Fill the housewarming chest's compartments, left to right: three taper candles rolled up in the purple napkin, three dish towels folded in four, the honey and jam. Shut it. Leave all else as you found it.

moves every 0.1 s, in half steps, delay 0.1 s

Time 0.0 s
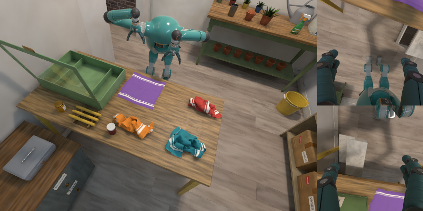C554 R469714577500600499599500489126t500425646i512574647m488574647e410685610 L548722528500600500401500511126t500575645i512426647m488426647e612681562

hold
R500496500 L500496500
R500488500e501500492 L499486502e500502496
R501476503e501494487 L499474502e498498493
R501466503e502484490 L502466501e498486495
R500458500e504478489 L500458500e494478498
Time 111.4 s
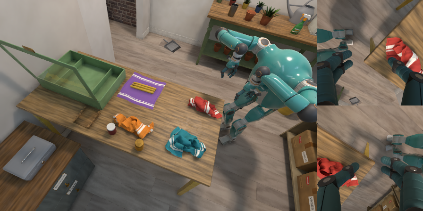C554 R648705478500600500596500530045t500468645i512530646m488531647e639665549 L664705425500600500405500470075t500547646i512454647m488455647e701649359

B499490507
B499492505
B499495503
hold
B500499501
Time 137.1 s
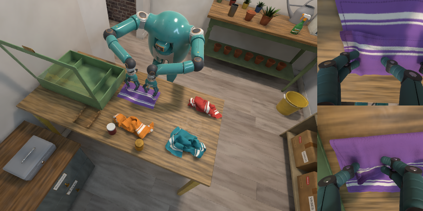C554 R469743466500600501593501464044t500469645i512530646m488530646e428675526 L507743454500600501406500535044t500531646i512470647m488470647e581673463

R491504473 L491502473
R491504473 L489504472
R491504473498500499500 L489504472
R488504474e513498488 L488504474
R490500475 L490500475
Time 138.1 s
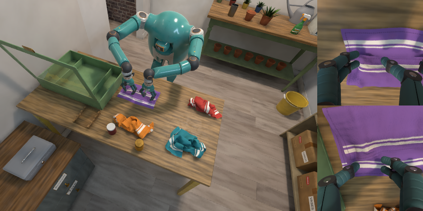C554 R465739453500600500593500464044t500469645i512530646m488530646e435674520 L502740441500600500406500535044t500531646i512470647m488470647e573673465

R497474492 L498476493
hold
hold
R513504518t500504500i500497500m500496500 L504502519t500496500i500505500m500505500
R523506535t500512500i500489500m500488500 L507504537t500488500i500512500m500512500
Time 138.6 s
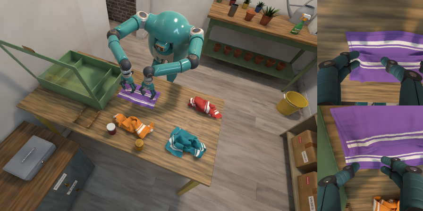C554 R464734452500600500593500464044t500469645i512530646m488530646e436672520 L502734440500600500406500535044t500531646i512470647m488470647e572670465

R527508542t500511500i500489500 L510506547t500494499i500505499m500505499
R525508540t500503500i500498500m500498500e482494513 L510508547t500498500i500503500m500503500e521492495
R526510538t500509497i500493498m500493498 L509510544t500498499i500502499m500502499
R522510536t500502500i500499500m500498500 L508510540t500490497i500508498m500508498
R517512528t500509497i500493498m500492498 L506512530t500497500i500503500m500503500
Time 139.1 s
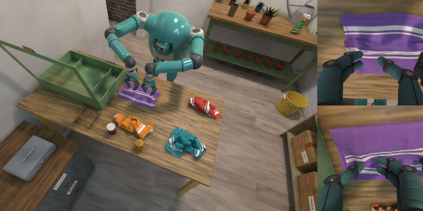C554 R471736461500600500593500464024t500480645i512521646m488521646e431671523 L504736451500600500406500535029t500524645i512477647m488478647e577669464

R509516516t500498501i500500501m500500501 L504518519t500498500i500502500m500503500
R505520508t500503500i500498500m500497500 L503520510t500491497i500507498m500508498
R502520505t500496502i500501501m500502501 L503520508t500498500i500502500m500502500
R503512503i500500501 L502514505t500493498i500506498m500506498
R501504503 Lt500505503i500497502m500496502
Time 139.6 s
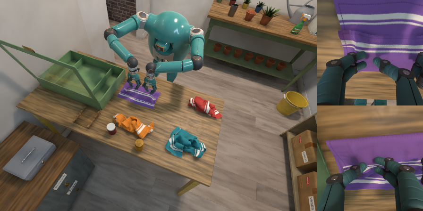C554 R473740466500600500593500464015t500484645i512517646m488516646e429673524 L505740456500600500406500535011t500514643i512485645m488486645e579671463

hold
Rt500499500
hold
R500504500 L498504499m500499500
R500510500 L498510499t500501500
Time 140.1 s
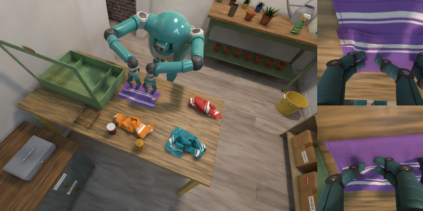C554 R474741466500600500593500464019t500481645i512518647m488517646e429674525 L505741456500600500406500535019t500518646i512482647m488483647e579672463

R500512500 L500512500
R500510500 L500510500
R500506500 L500506500
hold
hold
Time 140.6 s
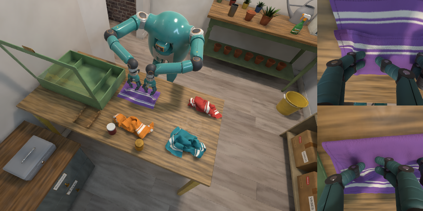C554 R474743466500600500593500464020t500481645i512518647m488517646e429675524 L505743456500600500406500535020t500519646i512482647m488482647e579673463

R501502503 L501502503
R502504505 L502504505
R503502510 L505504510
R504502512 L506502513
R505502515m500501501 L506502513
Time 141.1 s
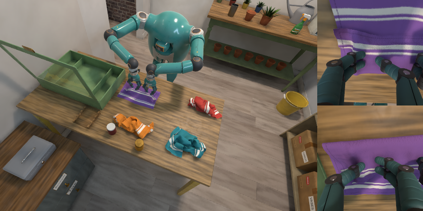C554 R474743468500600500593500464019t500481645i512518647m488517646e429675525 L506744458500600500406500535020t500519646i512482647m488482647e579673463

R505502515 L506502513
R505502515i500501500m500502501 L506502513i500499500
R505504515 L504502512
R505504515 L504500512
R505502515 L506500513
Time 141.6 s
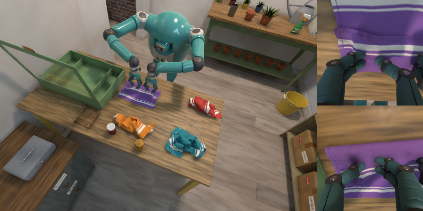C554 R475743471500600500593500464019t500481645i512518646m488517647e427675526 L507744461500600500406500535019t500519646i512482646m488482646e581673463

R505502515 L506502513i500499500
R506502513 L506502513
R506500513m500501500 L505502515
R506500513m500500499 L504502512
L503502508
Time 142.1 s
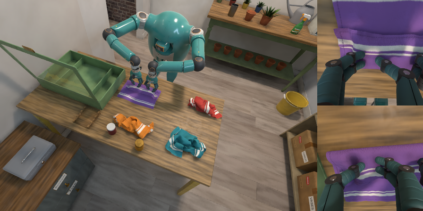C554 R477744475500600500593500464020t500481645i512518646m488519647e426675527 L508744465500600500406500535020t500519645i512482646m488482647e582673463

hold
R500502500
hold
R500498500t500496500i500504500m500504500 L498498499t500505500i500496500m500495500
R497484497t500495500i500505500 L500484496t500507500
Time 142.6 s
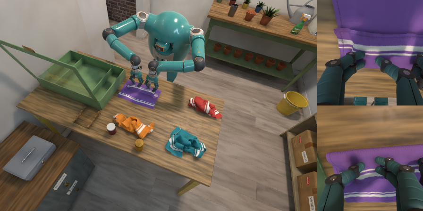C554 R477744476500600500593500464020t500481645i512518646m488518646e426675528 L509744466500600500406500535020t500519645i512481646m488482647e583673463

R494468493 L499468491i500496500
R491464490t500499500i500502500e500474500 L501462487t500502500
R486470486 L501466481
R475480469 L500478461t500499500
R464490454i500499500 L501490442
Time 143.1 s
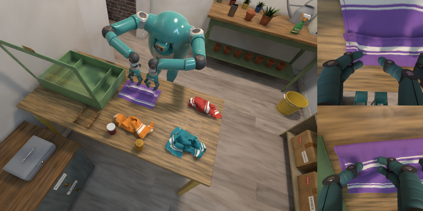C554 R475736473500600500593500464029t500477645i512523646m488522646e425671528 L509736462500600500406500535031t500525645i512477647m488477647e583669463

R456498447 L500498432
R451502443 L500502427
R451504443 L500504427
R453506443 L500504427
R458510448 L500508434
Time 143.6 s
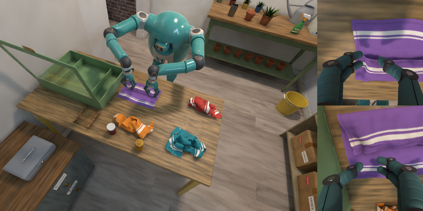C554 R462736459500600500593500464028t500477645i512522646m488522646e429672525 L509736443500600501406500535030t500524645i512477647m488477647e581670463

R462516453 L501514442
R471522463e526508482 L500522455
R479526471 L498526467
R484528475 L496530473
R484532479 L497532475
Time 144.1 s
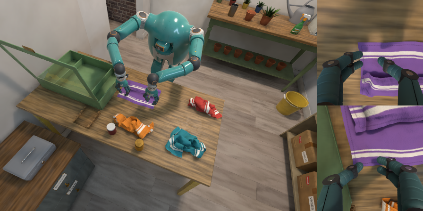C554 R454741448500600500593500464028t500477645i512522646m488522646e436675520 L508741430500600501407500535030t500524645i512477647m488477647e575673464

R491518486 L498518484
R496506494
hold
hold
R500506500 L500508500
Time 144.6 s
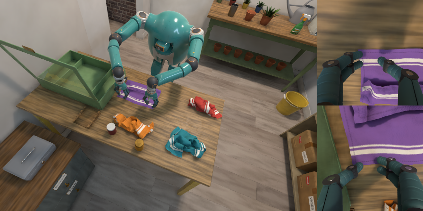C554 R452744446500600500593500464028t500477645i512522646m488522646e439678518 L508744428500600500407500535030t500524645i512477647m488477647e572676465

R499514502 L500514500
R499518502 L500518500
R497516501 L500518500
R497516501 L500518500
R497516501 L500516500
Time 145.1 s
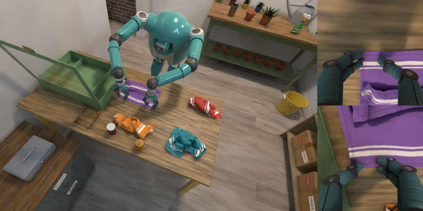C554 R452748446500600500593500464028t500477645i512522646m488522646e439679518 L508748428500600500406500535030t500524645i512477647m488477647e572678465

L500510500
hold
L500504500
Rt500499501 Lm500499500
Rt500503501i500497501m500497501 Lt500496500i500504500m500504500
R501508498i500496500m500496500 Lt500495500
R503508499t500504500i500495500m500496500 L497504501t500495500i500504500m500504500
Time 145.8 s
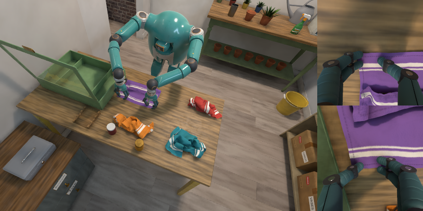C554 R452748446500600500593500464026t500478645i512521647m488521647e439680518 L508749428500600500406500535027t500523646i512479646m488479646e572679465

R503510499t500505500i500494500m500495500 L497504501t500495500i500504500m500504500
R504510500t500505500m500495500 L497504501t500495500i500504500m500504500
R504508500t500504500i500494500m500495500 L497504501t500495500i500504500m500504500
R503508499t500504500i500494500m500495500 L498504499t500494499i500504500m500504500
R503508499t500504500i500494500m500495500 L498504499i500504500m500504500
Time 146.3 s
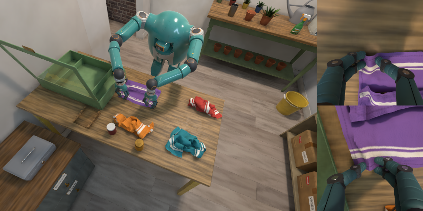C554 R453748446500600500593500464013t500485645i512516647m488514647e439680518 L507749428500600500406499535016t500518646i512484646m488484646e571679465

R503508499t500504501i500494500m500495500 L498504499t500494499i500504500m500504500
Rt500504501i500494500m500495500 L498504499t500495500i500504500m500504500
R500508500t500504500i500494499m500495500 L497504501t500495500i500504500m500504500
R503510499t500505500i500498499m500495500 L498504499t500500499i500504500m500505500
Rt500505500m500495500 L498504499i500504500m500505500
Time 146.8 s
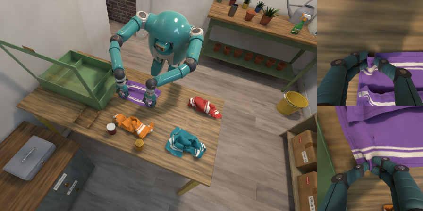C554 R454748445500600500593500464001t500491645i512511647m488507647e440680517 L506749429500600500407500535006t500513646i512490646m488490646e570679466

Rt500504500m500494500 Lt500501500i500504500m500505500
Rm500494499 Li500504500m500505500
R500510500t500507497i500493498m500493497 Lt500501500i500504500m500504500
Rt500516492i500487495m500487493 Lt500501500i500504500m500505500
Rt500521487i500483492m500482490 Li500504500
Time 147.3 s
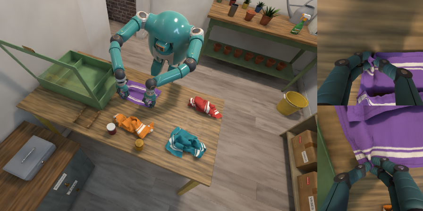C554 R454748445500600500593500464000t500494645i512508646m488505647e440680517 L506749429500600500406500535001t500514645i512496646m488497646e570679466

Rt500520488 Lt500496499i500502499m500502499
Ri500486493 Lt500488495i500507496m500507496
Lt500480491i500512493m500512493
Lt500480491i500513493m500513493
hold
Lt500482491
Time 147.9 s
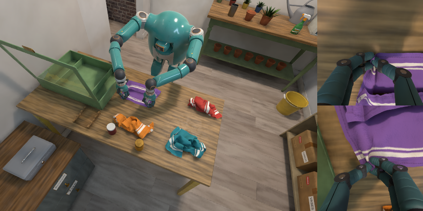C554 R454749445500600500593500464000t500496644i512507645m488504646e441680517 L506750429500600500407500536000t500511644i512500645m488500645e570679466

R497500503 L502494501498500499500
R497490507499500502500 L503484503497500501500
R499482508497500503500 L503478503497500501500
R502478507 L502478505497500501500
R500478506497500501500 L504478506496500500500
R500478506497500501500 L504478506
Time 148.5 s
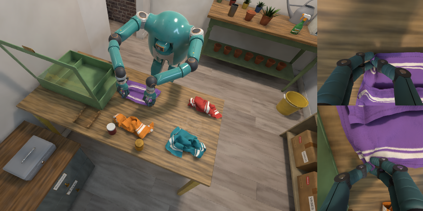C554 R454745446499600498593500464000t500496644i512507645m488504646e438678519 L506746430499600498406500535000t500511644i512500645m488500645e573676465

R500480506497500501500 L502478505497500501500
R502480507497500501500 L502478505497500501500
R500486504 L503486503497500501500
hold
R500500500500500500500
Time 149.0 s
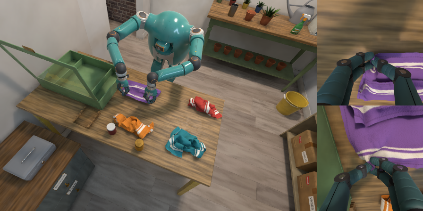C554 R455740448498600495593500464000t500496644i512507645m488504646e434675521 L507740431498600495407500536000t500511644i512500645m488500645e576673464

hold
hold
hold
R500492511495500502500e483486511 L505490510495500502500
R505482521490500503500 L510480519490500503500
R505474526490500505500 L514474525490500505500
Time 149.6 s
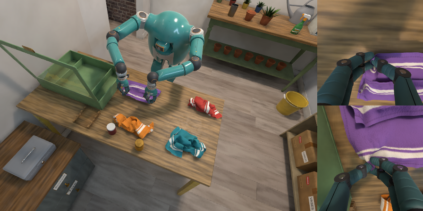C554 R455740448497600494593500464000t500496644i512507645m488504646e433674522 L507740432497600494407500536000t500511644i512500645m488500645e578672464

R504476527490500505500 L514476525490500505500
R506478528490500505500 L513478527488500504500
R506480530490500505500 L513480527489500502500
R506482530490500505500m500484492 L515480527490500503500
R508484531490500505500 L515482527490500503500e530480501
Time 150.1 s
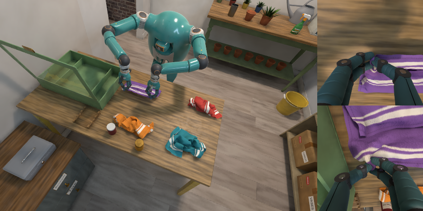C554 R457733455494598484593500464000t500497644i512508646m488504646e425669529 L510733438493598483407500536000t500511644i512500645m488500645e587667463

R508486531492500503500 L515486529490498503500m500513493e525478501
R507486533492500503500 L515488529490498503500
R506486534490500505500e483482523 L514486531490500503500
R509488533490500505500 L516486532490500503500
R509490533492500503500 L516490530490500503500
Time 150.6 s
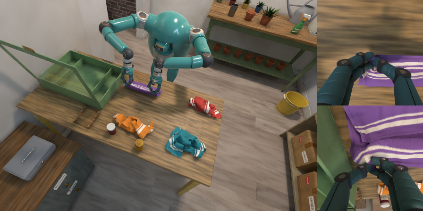C554 R460729463490596474593500465000t500497644i512508646m488504646e419666535 L513729446490596475407500536000t500511644i512500645m488501645e593663463

R508496535492500503500 L516496530490500503500
R507498533490502505500 L516498532490500503500
R508502535490502505500 L516500532490498503500
R508508535492500505500t500517490 L516506532489498502500
R508510535492500505500 L516510532489500502500
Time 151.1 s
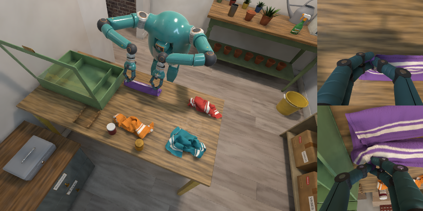C554 R463727471487593465593499464000t500497644i512508646m488504646e416665540 L516727454486593466407499536000t500511644i512500645m488501645e598661464

R509512533490500505500 L516514532490500503500
R509514533490500505500 L516514530490498503500
R507518533490500505500 L515516529489498502500
R507520533490502505500 L515518529488500504500
R507520533490502505500 L515520527488500504500
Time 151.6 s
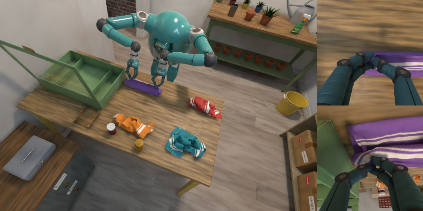C554 R467730479484589456594499465000t500497644i512508646m488504646e414667543 L519730463483589457407500536000t500511644i512500645m488501645e598663464

R508522531492500505500 L513522527490498503500
R506526528489500506500 L513526527490498503500
R505530526489502506500e502520494 L512528524488500504500
R504528523490502505500 L512526520488500504500
R503528520490500505500 L511528517489500502500
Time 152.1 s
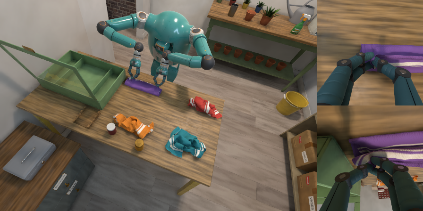C554 R469736486480583448593500464000t500498644i512509646m488504646e413672543 L522736469479583448407499536000t500511644i512500644m488501645e597669463

R504534523489500506500 L510532519489498502500e479528498
R503536520489500506500 L510534519488498504500
R501524513 L508522512
L507510505
R497502503 L504502500498500499500
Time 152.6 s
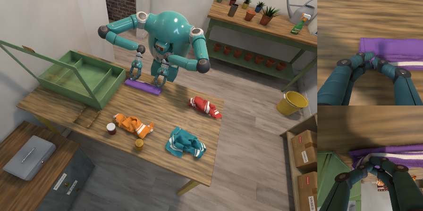C554 R471743490478577440594500465000t500498644i512509646m488504646e414679542 L524743474477577440407499536000t500511644i512500644m488501645e592676463

hold
R497502503
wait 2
Rt500511493i500488494m500489494 Lt500486493i500507496m500508495
R495500502t500494499i500502498m500505498 L504500500501500498500t500500498i500491500m500492499
R494500504t500476502i500516500m500521500 L507498498t500515501i500477502m500475501
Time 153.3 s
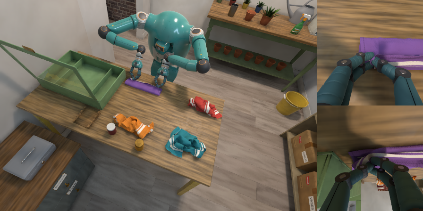C554 R471743491478577440594500465000t500498643i512509646m488504646e414679542 L524743474476576440407499536000t500511644i512500644m488501645e592676463

R496498505t500472503i500519501m500526501 L509496499t500520501i500476502m500477501
R499498504t500476502i500519501m500522501 L506498500503500499500t500520502i500476502m500476502
Rt500488500i500510500 L502498501t500510501i500486501
R499498502503500499500t500496500i500503500m500504500 L502498501t500503500i500493500
R499496502 L504498501t500499500m500497500
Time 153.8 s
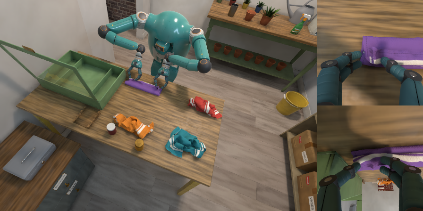C554 R470743491477577440593500464043t500470645i512530647m488529646e414679542 L525743474477577441407500536042t500532646i512472647m488473647e594675463

R500490500507500498500 L503490499507500498500
R501480498515500495500 L497478497515500493500
R502468494523500491500 L493468495523500491500
R501462492528500489500 L491464496528500489500
R503462486530500488500 L488464493530500488500
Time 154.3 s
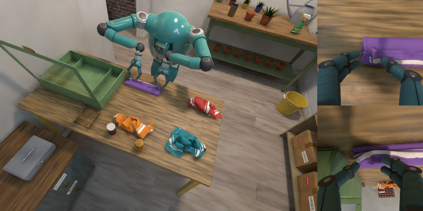C554 R470739491480584449593501464044t500469646i512530647m488530646e413673543 L525739473480584449407500536044t500531646i512470646m488470647e597670463

R505468482530500488500 L483468489530500490500
R506478474530500488500 L477476483530500490500
R507486466530500488500 L470486478530500488500
R506492457530500490500 L465492474530500488500
R506498455530500490500 L462498470530500490500e462500498
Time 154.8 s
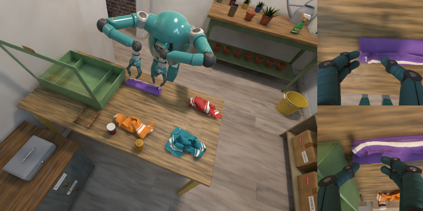C554 R471732486490596474593500464044t500469646i512530647m488530646e415665540 L520732470490596474407500536044t500531646i512470646m488470647e596663463

R507500453528500487500e533500459 L461500468530500490500
R507500453528500487500 L463500469530500490500
R505498465520500493500 L473498477522500493500
R501500485510500497500 L487500489510500497500
R499500497
